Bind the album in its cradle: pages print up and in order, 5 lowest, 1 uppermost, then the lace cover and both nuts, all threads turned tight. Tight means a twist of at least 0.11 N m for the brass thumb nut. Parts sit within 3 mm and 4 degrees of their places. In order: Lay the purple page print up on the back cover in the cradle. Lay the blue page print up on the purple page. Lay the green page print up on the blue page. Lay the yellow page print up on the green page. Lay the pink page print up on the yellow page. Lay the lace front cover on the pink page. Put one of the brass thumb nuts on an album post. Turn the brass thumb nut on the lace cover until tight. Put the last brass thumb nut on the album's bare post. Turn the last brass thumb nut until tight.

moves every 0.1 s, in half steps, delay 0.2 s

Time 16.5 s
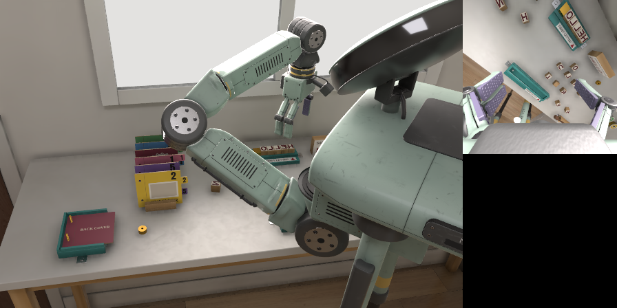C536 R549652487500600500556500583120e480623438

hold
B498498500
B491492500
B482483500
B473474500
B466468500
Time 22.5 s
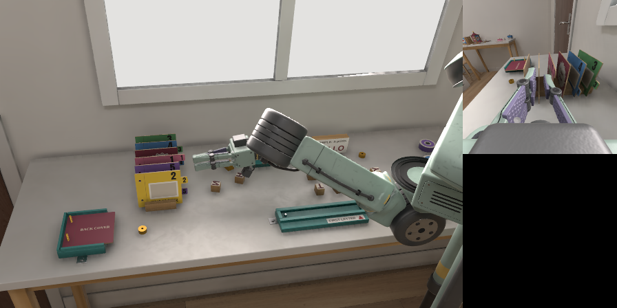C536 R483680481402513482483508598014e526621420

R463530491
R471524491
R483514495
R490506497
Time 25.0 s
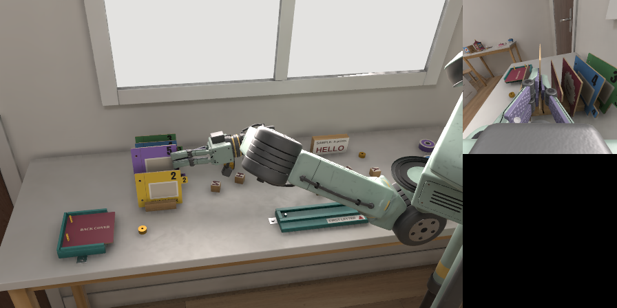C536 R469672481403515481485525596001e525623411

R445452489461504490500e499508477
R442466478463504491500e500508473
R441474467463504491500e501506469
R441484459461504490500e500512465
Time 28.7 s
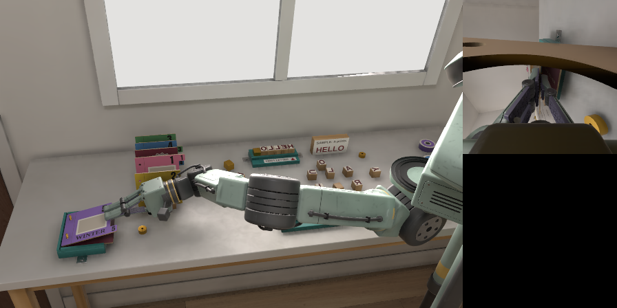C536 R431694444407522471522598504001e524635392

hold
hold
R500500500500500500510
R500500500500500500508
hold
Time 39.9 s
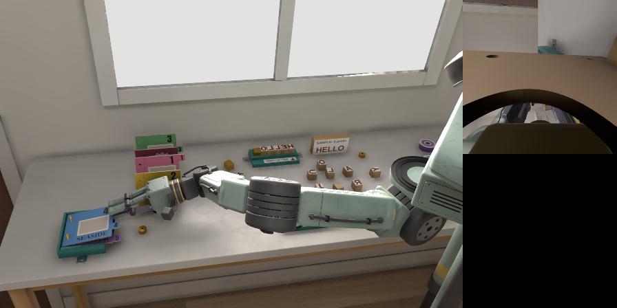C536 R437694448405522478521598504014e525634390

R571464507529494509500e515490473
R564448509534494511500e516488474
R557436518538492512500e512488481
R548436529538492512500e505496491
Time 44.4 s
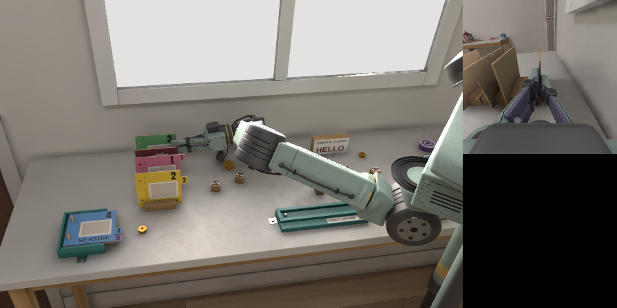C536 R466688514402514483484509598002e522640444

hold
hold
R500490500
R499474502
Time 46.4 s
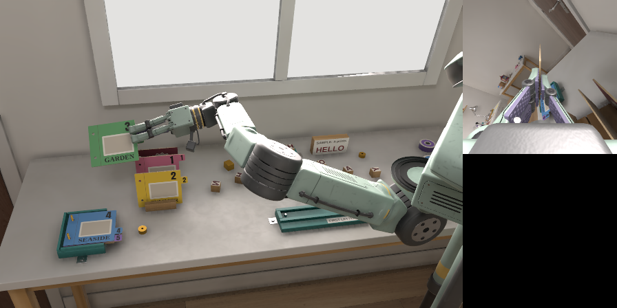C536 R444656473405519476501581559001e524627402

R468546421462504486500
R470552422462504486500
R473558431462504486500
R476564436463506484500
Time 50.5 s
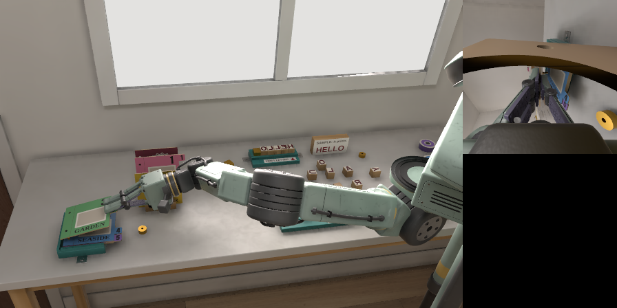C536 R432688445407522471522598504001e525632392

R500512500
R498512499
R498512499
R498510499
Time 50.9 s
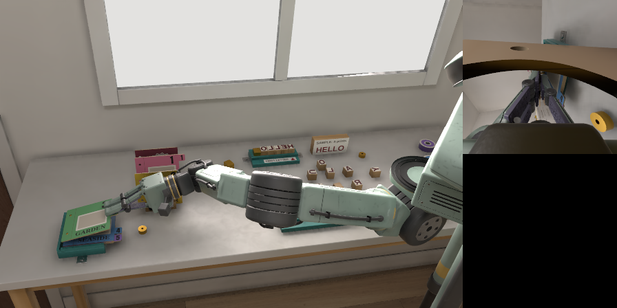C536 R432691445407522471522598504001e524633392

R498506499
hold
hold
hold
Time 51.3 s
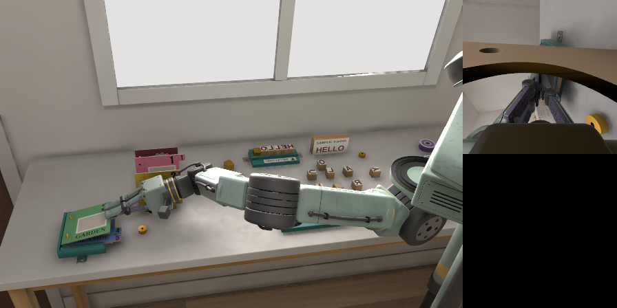C536 R431692444407522471522598504001e524634392

R500500500498498499510
R500500500498498499508
R500500500500500500500
R500500500
hold
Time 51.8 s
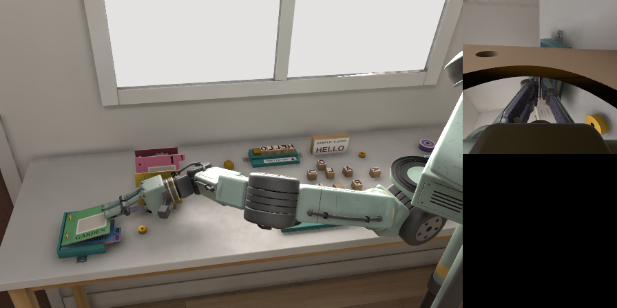C536 R431692444407522470522597503012e524634393

hold
R506500502
R516500503
R528500504
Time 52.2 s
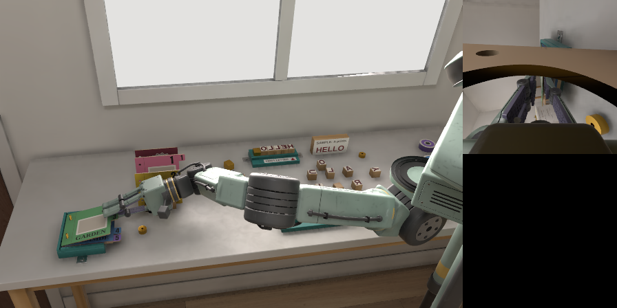C536 R432692445407522471522598503014e524634392

R538500505
R546500508503498503500
R551498505515498507500e505502485
R556494500524496510500e507508471
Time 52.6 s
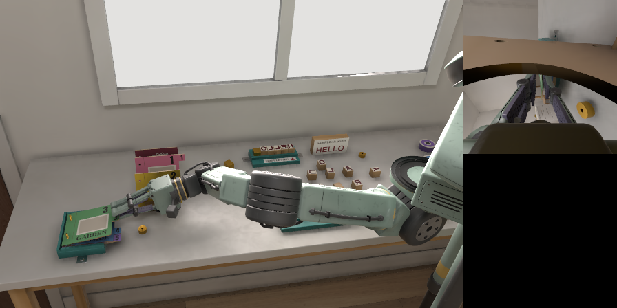C536 R439692446407522471521598504014e525632392

R561490493533494510500
R565484493536494511500
R565482493538494514500
R565480493538494514500
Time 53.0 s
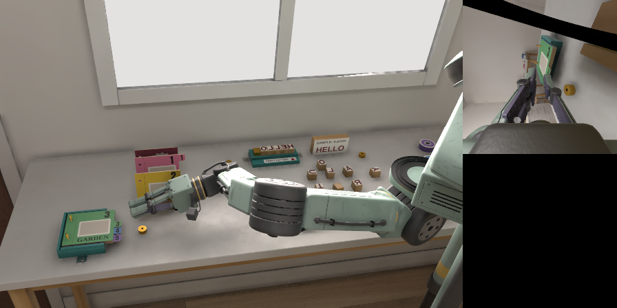C536 R451690445406521472514596525014e527633385

R564478495538494514500e511516464
R565474499538494512500
R566472503538494512500
R564472511536494511500
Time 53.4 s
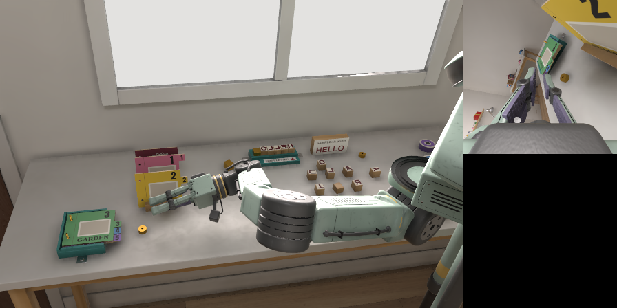C536 R465686444405520475505586550014e529636378

R562472517536494511500e498502499
R559472524538496512500e497490518
R557472534538496514500e491480531
R552476543536494511500e482486545
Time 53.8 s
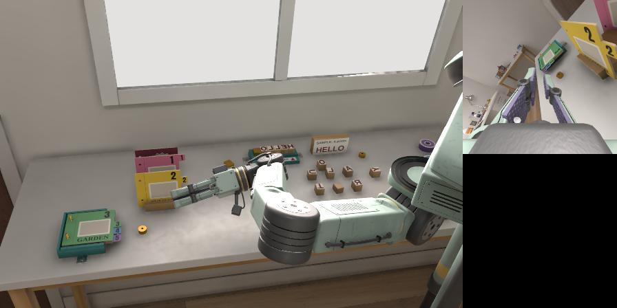C536 R478680447405520477497570571014e530636377

R547478552537494509500e478486558
R536484559539494510500e481476569
R524490566538496512500e486464581
R509500567538496512500e486472581
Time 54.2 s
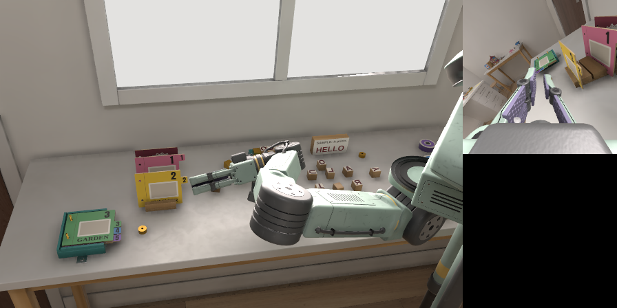C536 R488675457404519479490548587014e526632388

R491512564537496509500e481500568
R476524551536496507500e482518547
R462532534536498507500e486524525
R455534516527498506500
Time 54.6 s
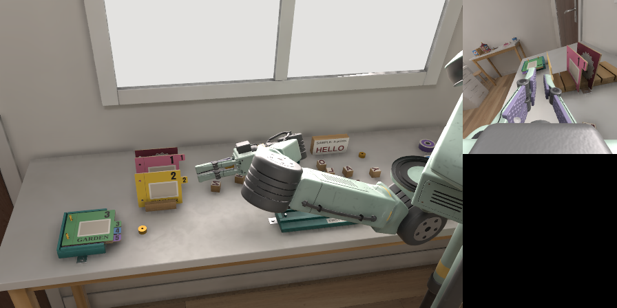C536 R487678470404517480485523596014e523631402

R450536499515500505500
R450536491506500502500
R456532487
R467522490
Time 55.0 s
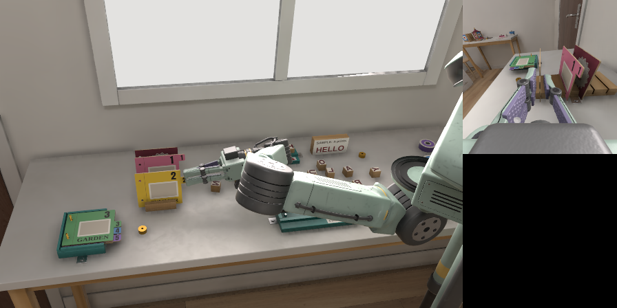C536 R477685471403517481483509598014e521635402

R481512494
R494504500
hold
R500502500
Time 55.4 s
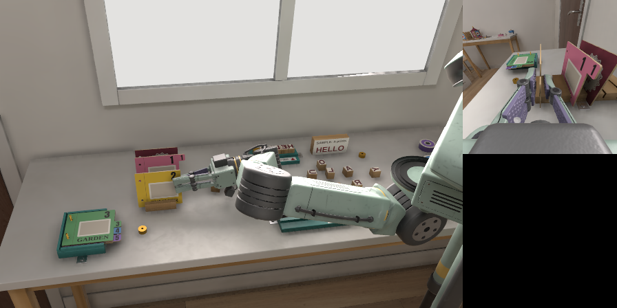C536 R473688470403517482483509598014e521637401

hold
hold
hold
R500500500500500500486
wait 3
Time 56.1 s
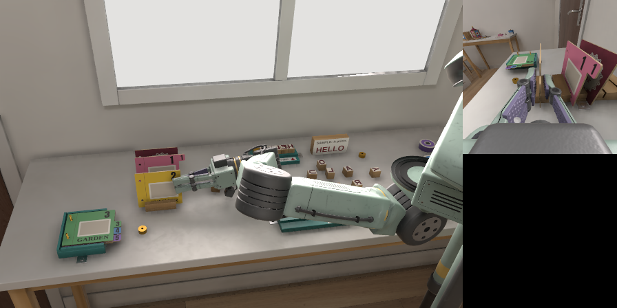C536 R473688470403517482483509598008e521637401

hold
hold
hold
hold
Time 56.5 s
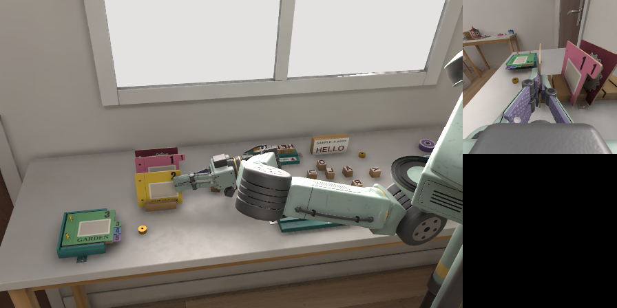C536 R472688470403517482483509598002e521637401

R500492500
R499476502
R499460502494500498500
R496452501487502496500
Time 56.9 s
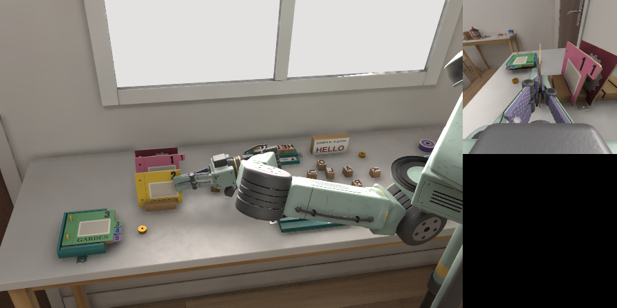C536 R472686470403517482483509598001e521636401

R490450497475502494500e518458495
R481448492469502493500
R472450487463502491500e521462487
R465454483461504490500e514484475
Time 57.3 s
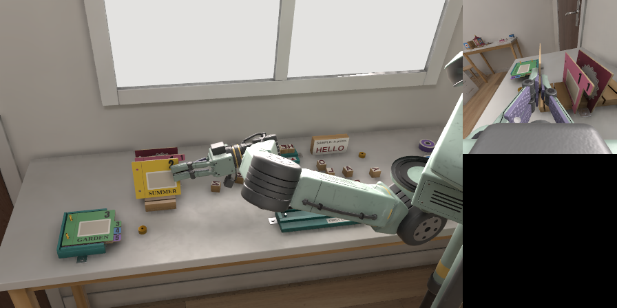C536 R470676469404518480485525596001e525627400

R459462477461504490500e506504466
R454468473463504491500e507504469
R452476471463504491500e505508470
R451482470461504490500e505506476
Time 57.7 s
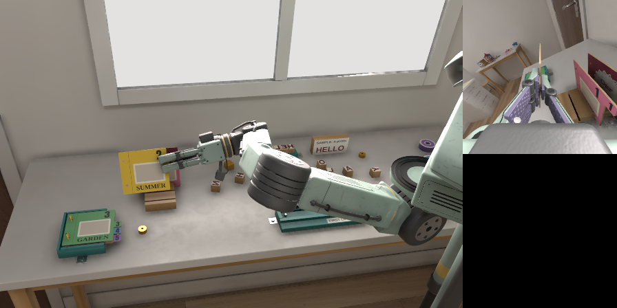C536 R462668465404519477490550586001e527625394

R449490468462504488500e501514475
R449494468464504489500e501514477
R450500466464504489500e499522477
R450508466462504488500e499516483
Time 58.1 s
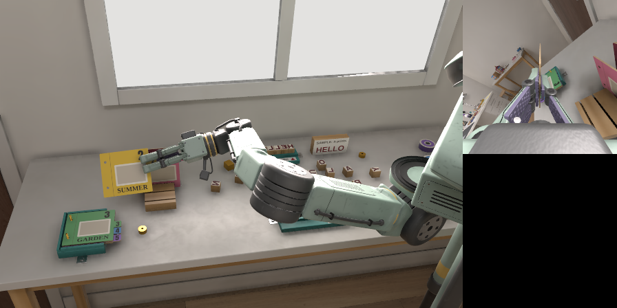C536 R452665459405520475497572569001e528628389

R450516466462504488500e502504492
R451520468464506489500e504492501
R454524471464506487500e503490505
R458530473462506486500e498496508
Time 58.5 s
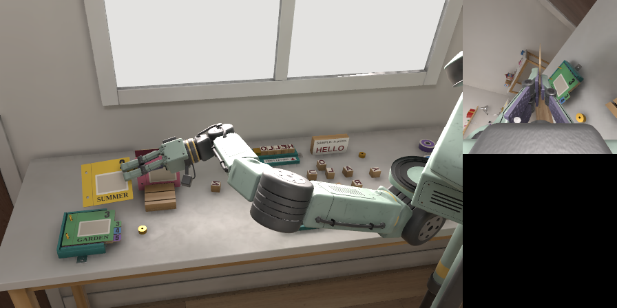C536 R441668452406520472505588548001e528629388

R462540474462504486500
R467546477464504487500
R474548484466504488500
R483550488469506486500
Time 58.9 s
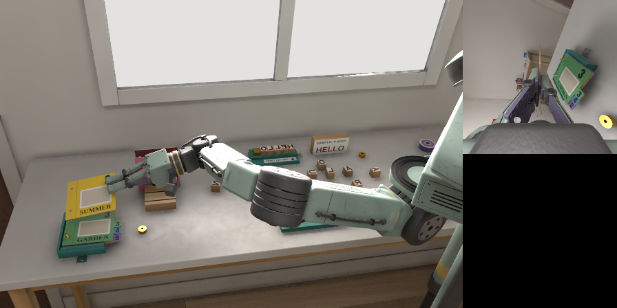C536 R433676447407521469514596523001e527629390

R490548493474504490500
R495544496483502493500
R498534499
R500518500
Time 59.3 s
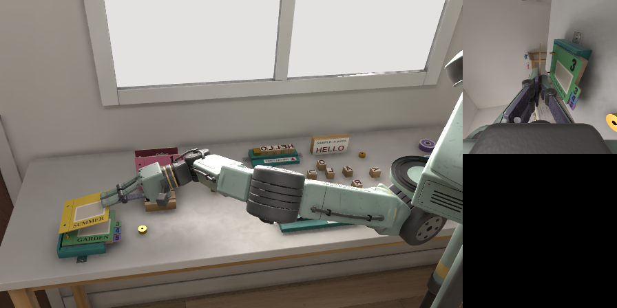C536 R430685445408522468522598504001e525631393

R502506501500500500500
hold
R500502500
hold
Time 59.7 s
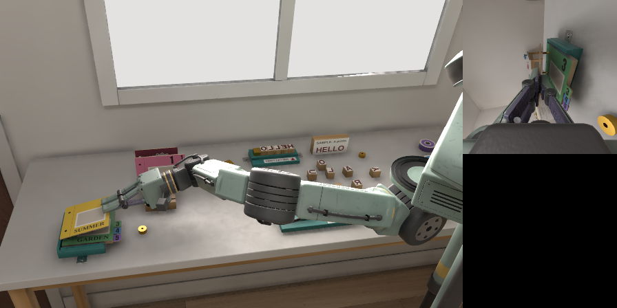C536 R430688445408522468522597503001e524632394

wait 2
R500502500
R500504500
R500508500
R500510500
R500512500
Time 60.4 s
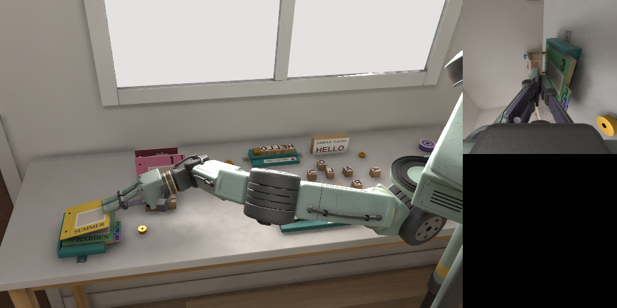C536 R430688445408522468522597504001e524633394

R500512500
R498512499e496514499
R498512499
hold
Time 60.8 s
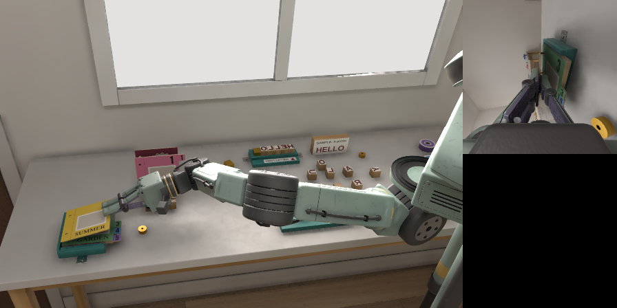C536 R430691445408522468522597504001e523635394

hold
R500500500
hold
R500502500500500500510
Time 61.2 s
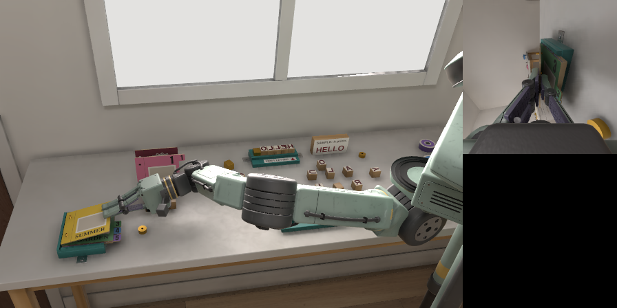C536 R430692445408522468522597504001e523636394

R500500500500500500508
hold
hold
hold
R510500501
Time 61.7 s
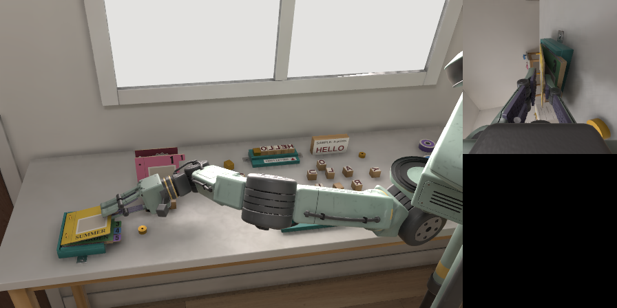C536 R430692445408522468522597504014e523636394

R520500502
R534500506
R546500508
R555498513509498505500
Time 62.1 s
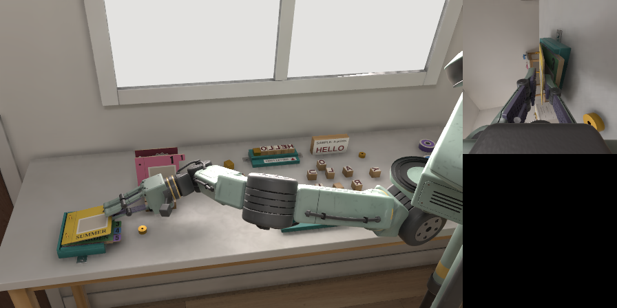C536 R434692445408522468522597504014e523635393

R560494514519496508500
R564490517528496511500e503506482
R566482518534496512500e503512478
R565478520538494514500
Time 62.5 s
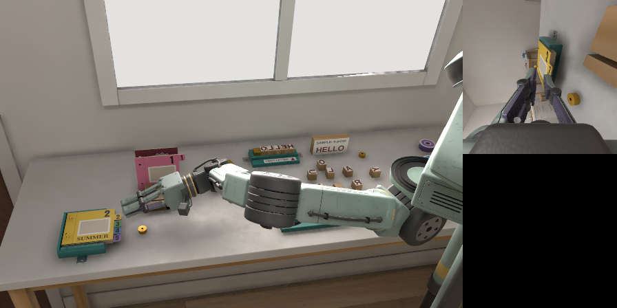C536 R446691448407522469518597515014e524634391

R563474526538494514500
R563472528538494514500
R562468529538496514500
R560466531536496513500
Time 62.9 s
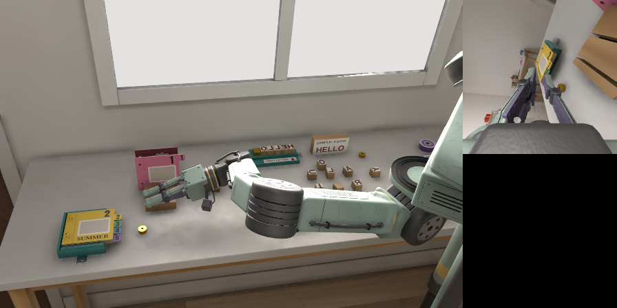C536 R460686453407521471508591541014e525636388

R557466534536496513500e497492518
R555468538538496514500e494490525
R555468540538494512500e494486532
R554470544538494512500e493486538
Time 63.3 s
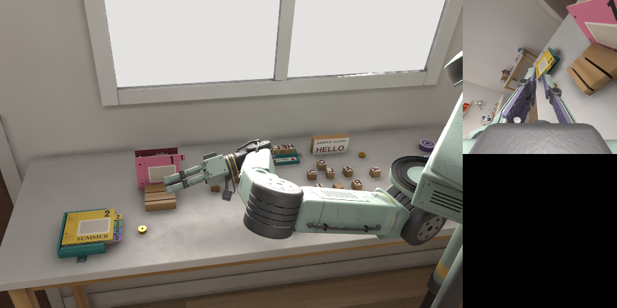C536 R472679459405520475499578563014e524635391

R551470547538496512500e495480544
R544472553538496512500e496478555
R539478558538496512500e498474562
R528486565536496511500e498474568
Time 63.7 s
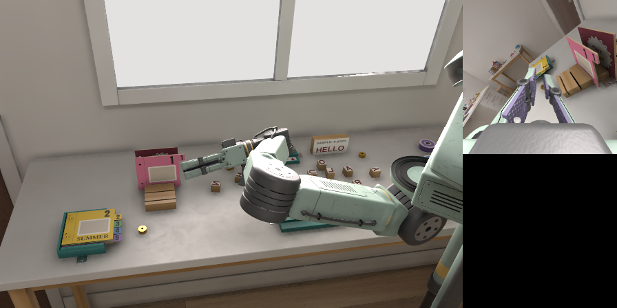C536 R482673469405519477492557582014e523631399

R517494568537496509500e499480571
R500506567537496509500e493502565
R485518564537498509500
R470528549535498509500
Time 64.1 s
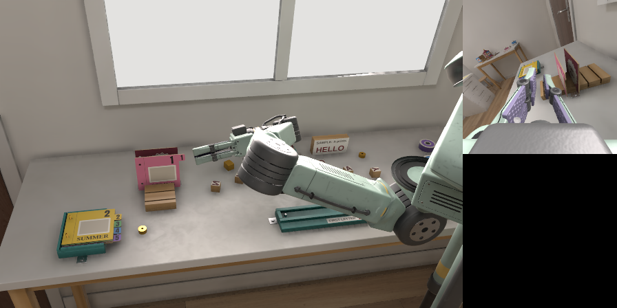C536 R486672482404518479486533593014e523628414

R460534529533498508500e492520520
R451536510524500505500e497508503
R447536496511502504500e498506493
R451536489e494516486
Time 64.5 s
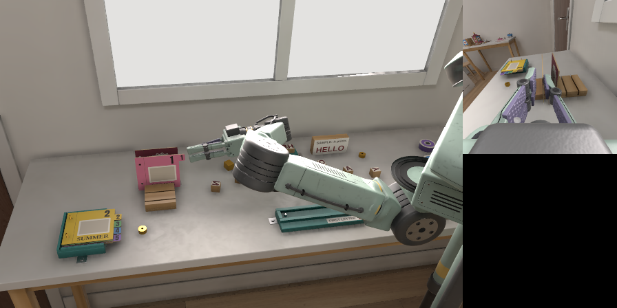C536 R479678490403517481483510598014e521633419

R460530488
R473518492
R487508496
hold
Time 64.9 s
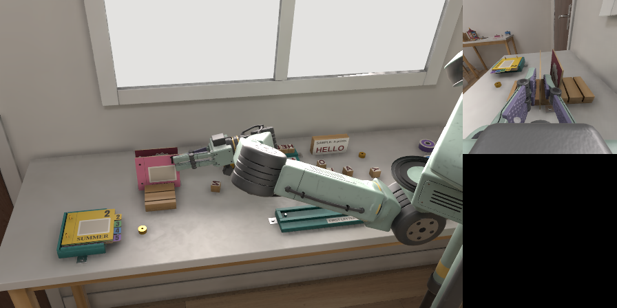C536 R470684488403517482483509598014e519636417

hold
R500500500
hold
hold
R500500500500500500486
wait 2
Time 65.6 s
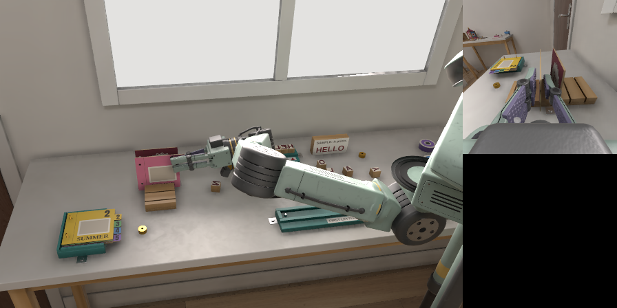C536 R470684488403517482484509598014e519636417

hold
hold
hold
hold
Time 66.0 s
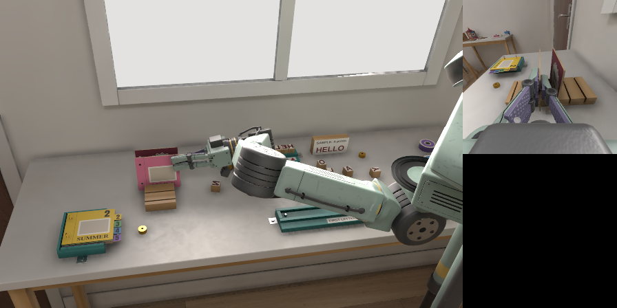C536 R469684488403517482484509598002e519636417

hold
R500494500
R499478502
R499460502496500499500
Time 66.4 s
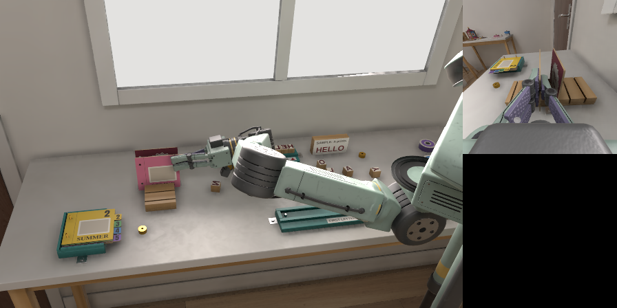C536 R469684488403517482484509598001e519636417

R496452499487500496500
R491450495476502495500
R481446486469502493500
R472446475463502491500e520460475
